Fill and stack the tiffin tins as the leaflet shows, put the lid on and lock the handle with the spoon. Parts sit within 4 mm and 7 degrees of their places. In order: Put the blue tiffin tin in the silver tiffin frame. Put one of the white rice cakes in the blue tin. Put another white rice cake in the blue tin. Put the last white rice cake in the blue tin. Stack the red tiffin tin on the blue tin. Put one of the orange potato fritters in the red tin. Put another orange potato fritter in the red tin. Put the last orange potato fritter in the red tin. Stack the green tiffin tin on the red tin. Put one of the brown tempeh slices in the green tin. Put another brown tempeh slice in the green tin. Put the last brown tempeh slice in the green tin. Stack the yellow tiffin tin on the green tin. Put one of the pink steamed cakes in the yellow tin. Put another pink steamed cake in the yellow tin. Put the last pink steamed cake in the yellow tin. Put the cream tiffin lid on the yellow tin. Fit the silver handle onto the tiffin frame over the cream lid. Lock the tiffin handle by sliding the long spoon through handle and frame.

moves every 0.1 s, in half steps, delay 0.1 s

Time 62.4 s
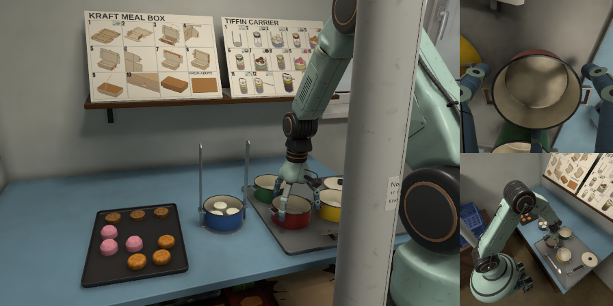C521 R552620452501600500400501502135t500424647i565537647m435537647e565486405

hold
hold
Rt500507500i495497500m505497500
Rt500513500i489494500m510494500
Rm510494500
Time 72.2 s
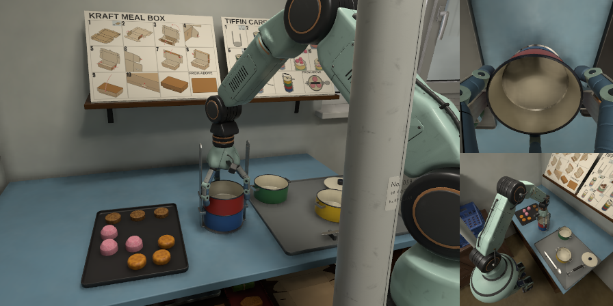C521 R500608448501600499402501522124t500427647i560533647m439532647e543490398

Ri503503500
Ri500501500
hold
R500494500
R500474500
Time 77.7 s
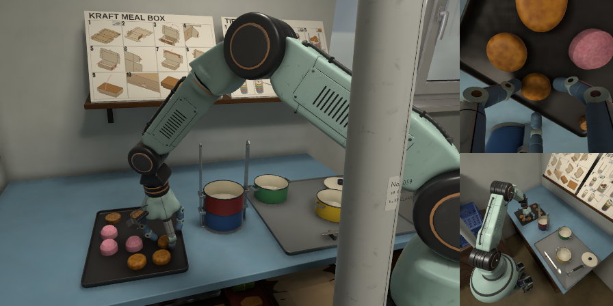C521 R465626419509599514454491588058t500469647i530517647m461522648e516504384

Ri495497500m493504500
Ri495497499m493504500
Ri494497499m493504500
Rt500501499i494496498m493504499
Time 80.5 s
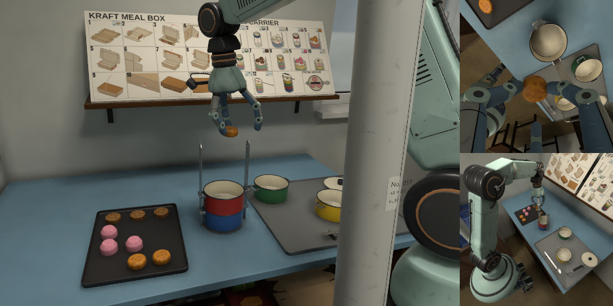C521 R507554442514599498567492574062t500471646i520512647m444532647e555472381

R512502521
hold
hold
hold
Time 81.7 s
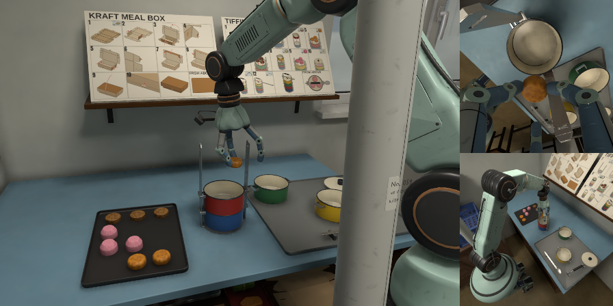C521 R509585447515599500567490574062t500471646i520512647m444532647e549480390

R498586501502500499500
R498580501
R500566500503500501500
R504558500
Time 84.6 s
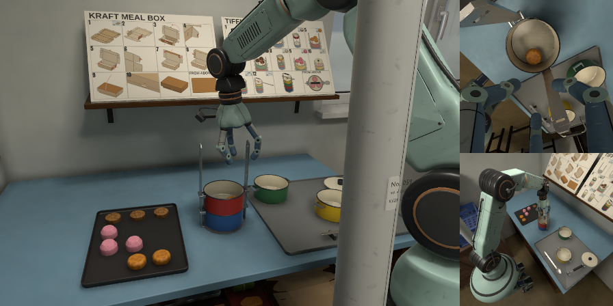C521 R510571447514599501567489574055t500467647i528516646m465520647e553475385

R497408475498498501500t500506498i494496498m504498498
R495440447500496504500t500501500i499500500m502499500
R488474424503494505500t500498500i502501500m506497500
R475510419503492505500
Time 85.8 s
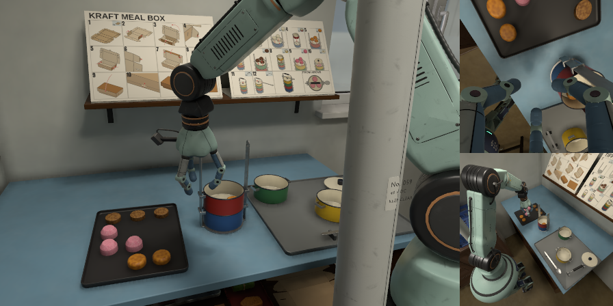C521 R482589415500600510554492584050t500467646i529516646m471516647e542475375

R427588463505490511500
R431584466504490509500
R436578468506490508500
R451558477505492506500
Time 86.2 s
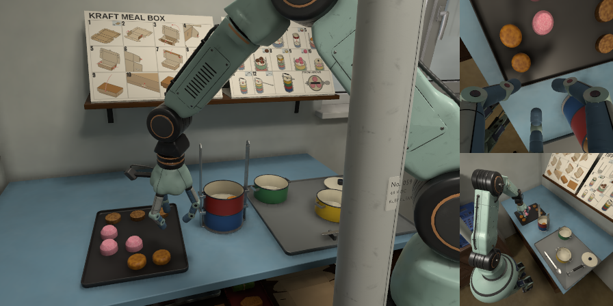C521 R467607407494599513548491587050t500467646i529516646m471516647e529484376

R468538484503496505500
R483520492
hold
hold
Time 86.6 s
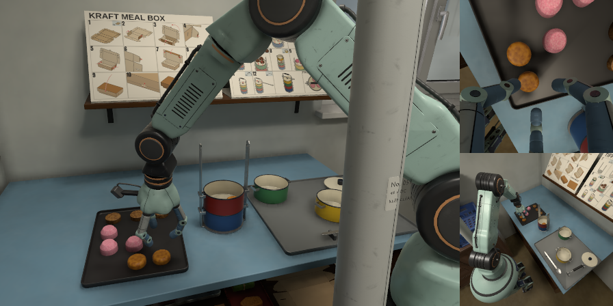C521 R462612404491599514547491588050t500467646i529516646m471516647e525488376

hold
R500512500t500495500i504503500m496503500
R500524500501498502500
R500532500
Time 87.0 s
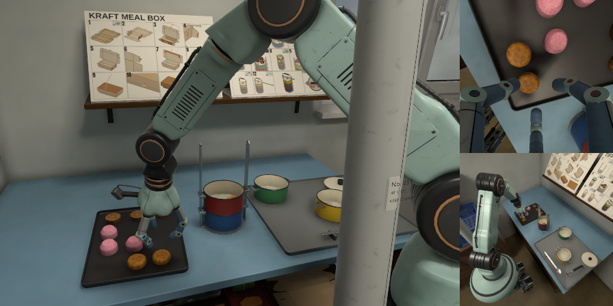C521 R462615404491599514546492588056t500463647i531518646m469518647e524489376

R500536500m498501500
R500536500
R500534500
R500528500
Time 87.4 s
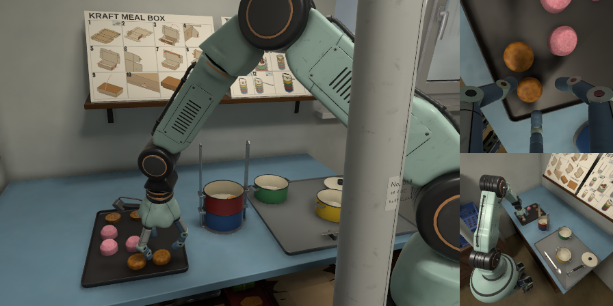C521 R462622404490598514546492588060t500462646i533519646m467519647e520493378

R500522500
R500512500
hold
hold
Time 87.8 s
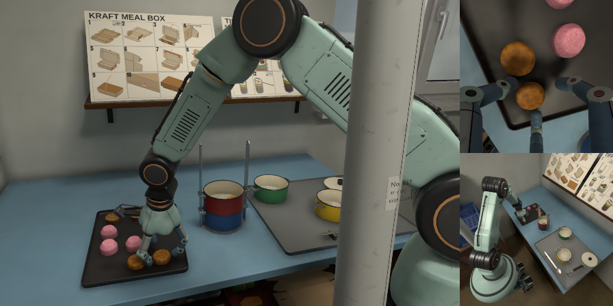C521 R462625404490598514546492588060t500462646i533519646m467519647e519495378

hold
Rt500506501i507504501m503498501
hold
Rt500507500i507504501m504498501
Rt500506499i507504500m505497500
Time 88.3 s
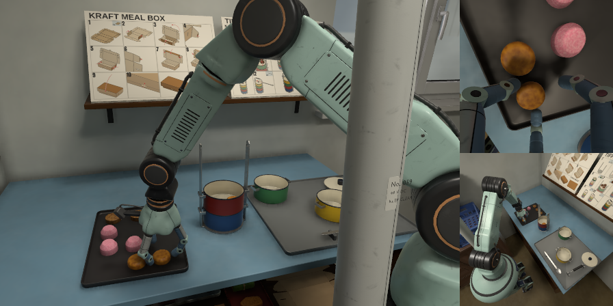C521 R462625404490598514546492588059t500468647i539523647m470518648e519495378

Ri507504500m505497499
Ri508504500m505497499
Ri508504500m505497499
Ri508504500
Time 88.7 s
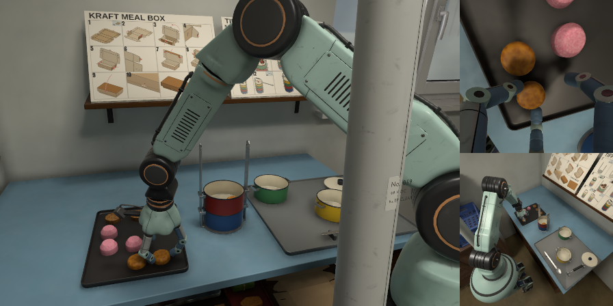C521 R462625404490598514546492588059t500471646i547527647m474515647e519495378

Ri507504499m504497500
Rt500502500i507504499m503496500
Rt500503501m503496500
Rm504494499
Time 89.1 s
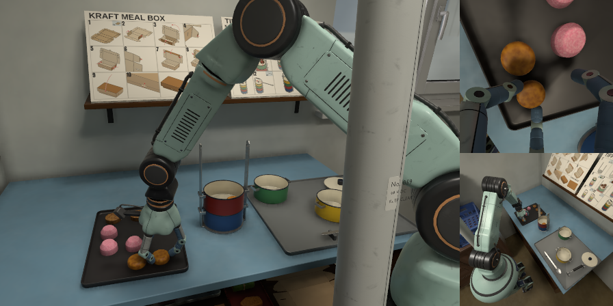C521 R462625404490598514546492588064t500471647i555532647m476514648e519495378

R500498500t500504500i502501500m505493498
R500488500
R502474499
R506452499500496500500
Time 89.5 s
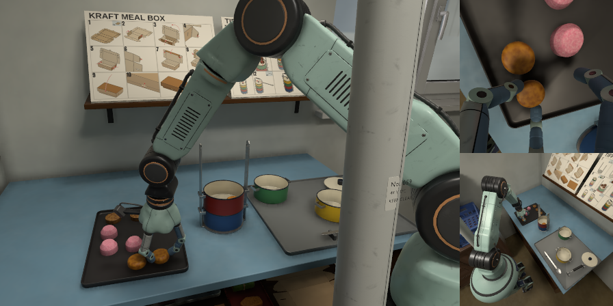C521 R463622404490598514546492588065t500471648i556532647m477513648e521493378

R514432502499488498500
R532420511498470496500
R550416521497450495500
R562414528497434493500
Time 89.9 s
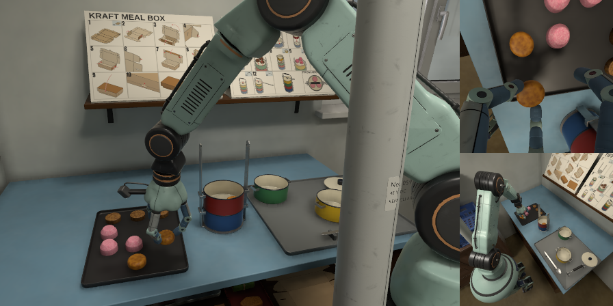C521 R469606406489599512525491596064t500471648i557532647m477513648e532482376

R570412536496426491500
R575412537497422493500
R573412538497420495500
R565412544497420495500
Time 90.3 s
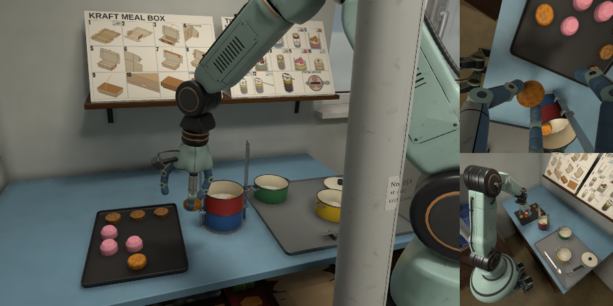C521 R485587414489599504469492595064t500472648i557532647m477512648e549471375

R554414554496420497500
R539414568496420500500
R523416577496422500500
R515418579498424501500
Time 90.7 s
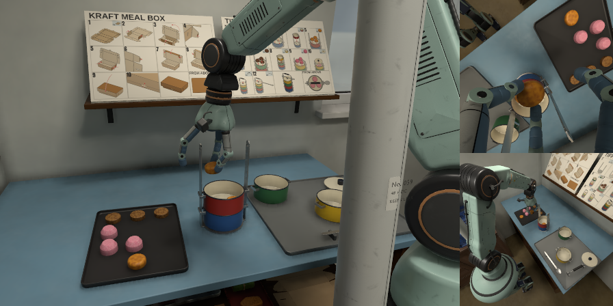C521 R493568428489599496421494561064t500472648i557532647m477512647e556469376

R514426575499430503500
R509446557499448503500
R505464539499466503500
R502482519498482501500
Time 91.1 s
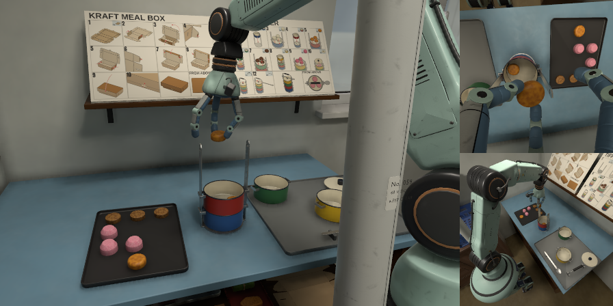C521 R495556440489599491403492525064t500472648i557532647m477512647e556472382

R501494506500494500500
hold
hold
R496526502
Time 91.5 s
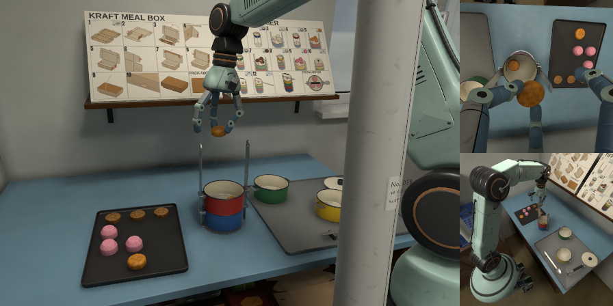C521 R495555441490599490403492522064t500472648i557532647m477512647e556472382

R495552503
R496572502
R498586501
R501590502
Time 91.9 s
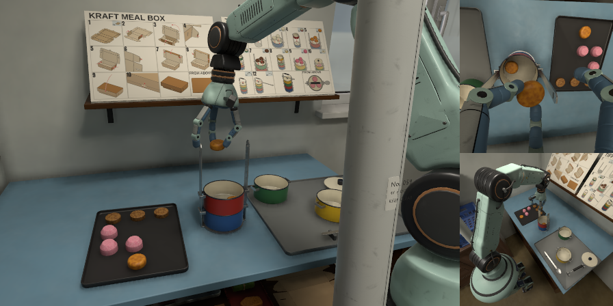C521 R495569441490599490403492522063t500472648i557532647m477512647e553475386

R501590502
R503590501
R503590501
R500584500
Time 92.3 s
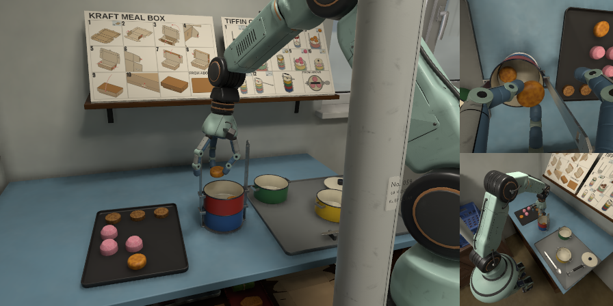C521 R495589442490599490403492522063t500472648i557532647m477512647e549481392

R500580500
R499566498
R499554498
R499544498
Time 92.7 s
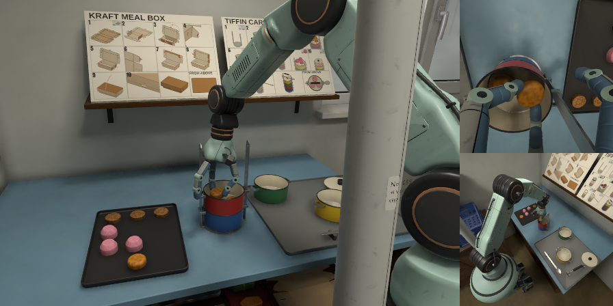C521 R495604442490599490403492522063t500472648i557532647m477512647e545487397

R499534498
R499524498
R498516501
hold
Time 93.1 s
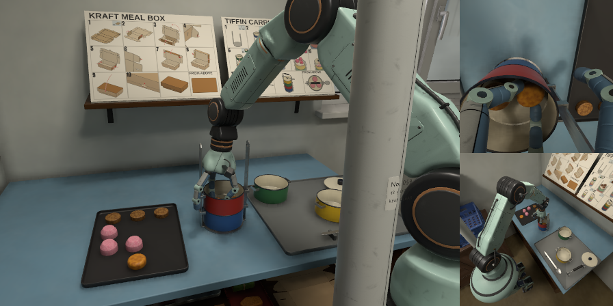C521 R494610441490599490403492522063t500472648i557532647m477512647e543490398

R500502500
hold
hold
Rt500495499m496502500
Rt500496498m497502499
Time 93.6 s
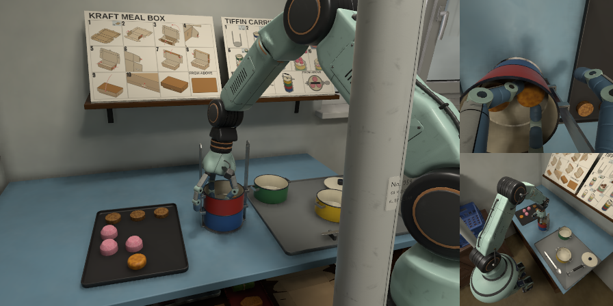C521 R494610441490599491403492522064t500471648i557532647m477512647e543490399

hold
Rt500494499m496502499
Rt500496500m496503500
Rt500498501
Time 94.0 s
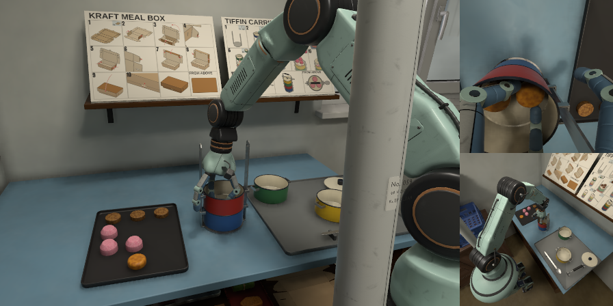C521 R494610441490599491403492522072t500465646i557532647m473515646e543490399

hold
hold
Rt500501500m499501500
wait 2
R500482500t500502500i489494500m501500500
R500460500
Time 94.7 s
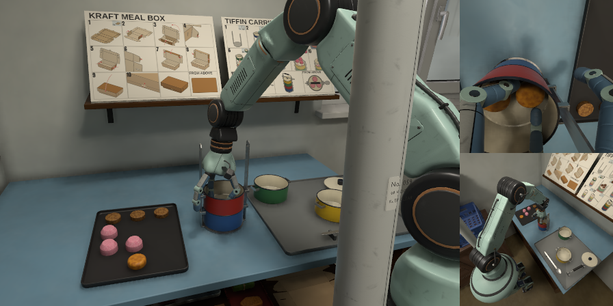C521 R495610441490599490403492522073t500466647i556532647m471517647e543490398

R500430500t500501500i489494500
R500408500i490494500
R500394500i490494500
R500384500i490494500
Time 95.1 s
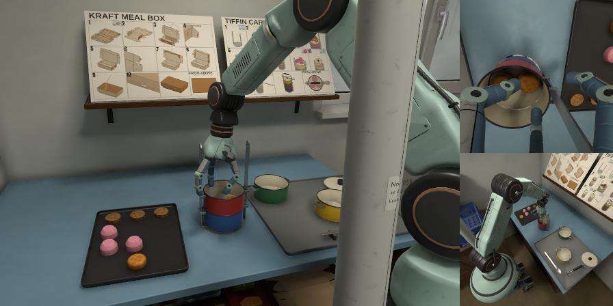C521 R495593441490599491403492522061t500467647i543525647m472516647e548481392

R502386499i490494500
R501386497i493496500
R499392489499500498500t500504499i497498499m505497499
R498410477501504497500t500500499i496498500m499500500
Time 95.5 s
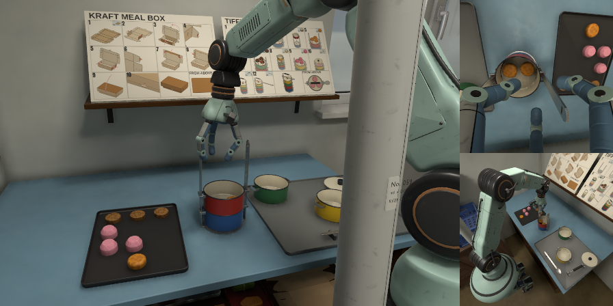C521 R495568441490599491403492522053t500467647i533519647m472516647e554474384

R494438450503508496500t500499500i496498500m499500500
R491470425505512496500
R478508420506516493500
R461538428508520494500
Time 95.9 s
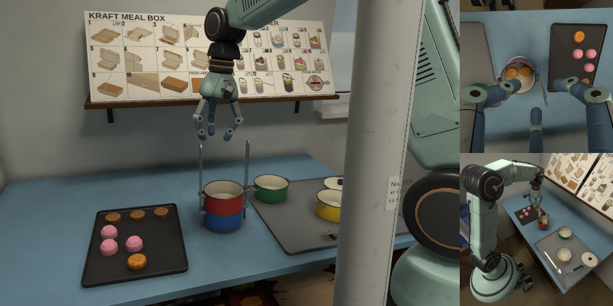C521 R493558429492600495405493529050t500467646i529517646m472516646e557468374

R445564444508520494500
R435580456506520495500
R431586462506520495500
R432586464509520496500
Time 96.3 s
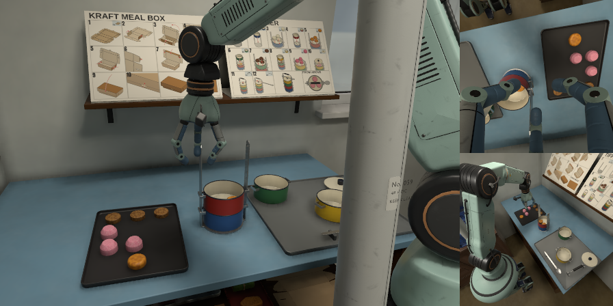C521 R481572417496600501410496543050t500467647i529517646m472516646e547472374

R432586464510518498500
R432586464510518498500
R429588463510520498500
R429586463511520499500
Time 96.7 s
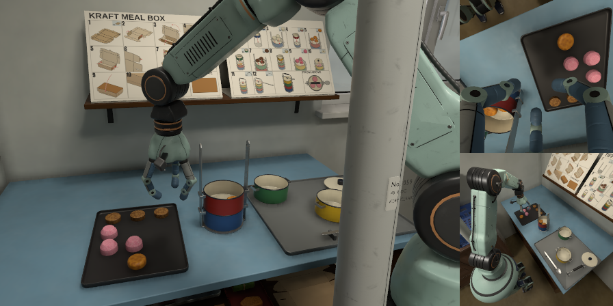C521 R467591409501600509417496555050t500467647i529517646m472516646e530482374

R433582465511518499500
R438576467509516500500
R453558476507512501500
R471538485504508500500
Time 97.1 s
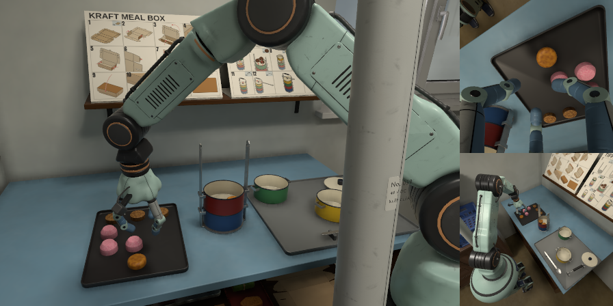C521 R453608401504599515425493566050t500467647i529517646m472516646e516495372

R486518493503504501500
hold
hold
R501500502500500500500
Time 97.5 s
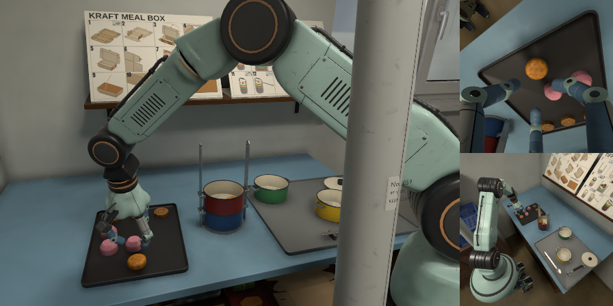C521 R450612400504598517427491567050t500467647i528517646m472516646e514497372

hold
R500502500t500495500i504502500m496503500
R500512500
R500524500t500496500i504502500
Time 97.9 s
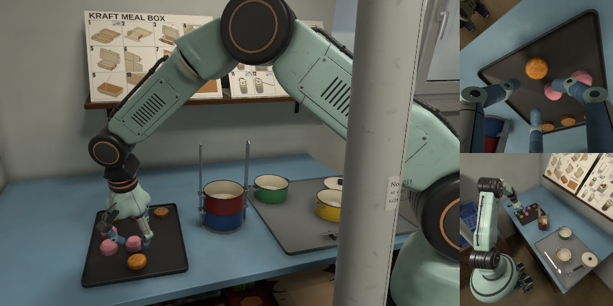C521 R450612400504598517427491567054t500464647i530517647m470517646e514498372

R500532500m498501500
R500536500
R500538500
R500534500
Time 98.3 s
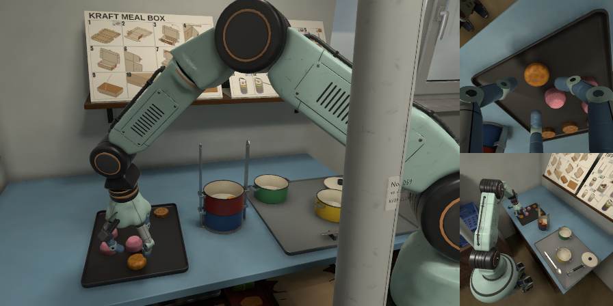C521 R450619400504598517427492567060t500462647i533519647m467519647e511502373

R500528500
R500522500
R500512500
hold
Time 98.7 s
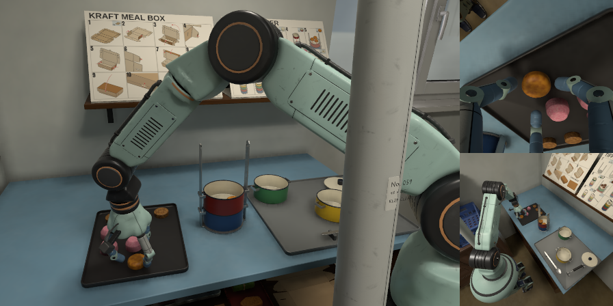C521 R450625400504598517427492567060t500462647i533519647m467519647e510505373

hold
Rt500506500i496498500m494504500
Ri497498501m493504501
Rt500507500i497498501m493504501
Rt500505500i496498501m493504501
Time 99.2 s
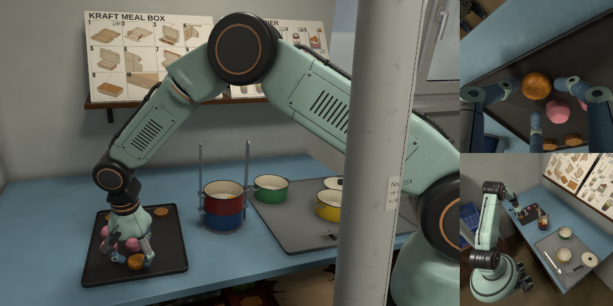C521 R450625400504598517427491567058t500467647i530517647m462522647e510505373

Rt500504500i495498500m493504500
Ri495497500m493504500
Ri495497499m493504500
Ri495497499m493504500
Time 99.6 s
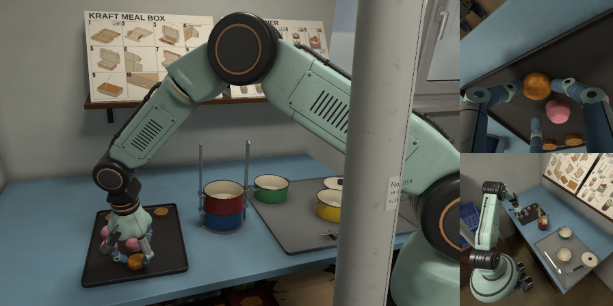C521 R450625400504598517427491567058t500471647i526515647m455526648e510505373

Ri494496499m493504500
Rm493504499
Rt500502500i495495498m493504499
Ri494494497
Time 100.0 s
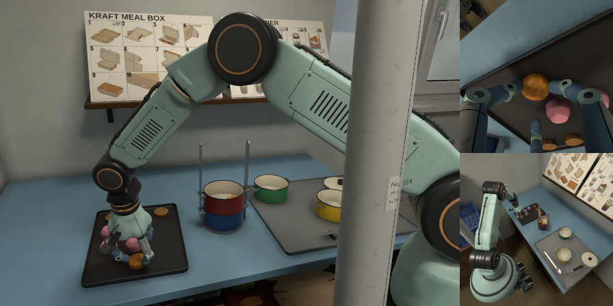C521 R450625400504598517427491567062t500471647i522514647m447531647e510505373

Rt500504499
R499490498t500505499i496494498
R499474498
R504452498
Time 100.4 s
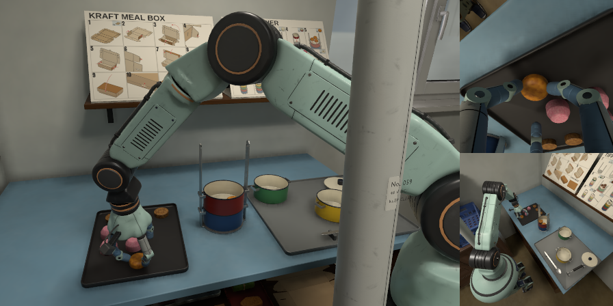C521 R450623400504598517427491567063t500471647i521513646m443533647e511503373

R510432502500496500500
R523416511498490501500
R540410523497486499500
R552406535497480499500
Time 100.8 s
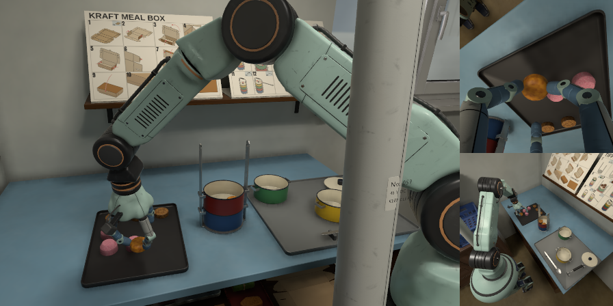C521 R454608401502599517423491564063t500472647i521512646m443533647e520491372

R559406541498476501500
R564404543498476501500
R566402542497476499500
R564402543497474499500
